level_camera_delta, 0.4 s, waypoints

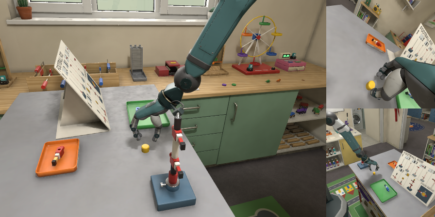R -37 423 593, 0 100 0, -98 0 21, 37, tips 15 21 124, 24 72 125, 7 73 125. Base. Camera 1282, 2 47 88, 100 -4 0

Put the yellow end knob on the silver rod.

R496542499500500500501t500500500i500500500 B500500500
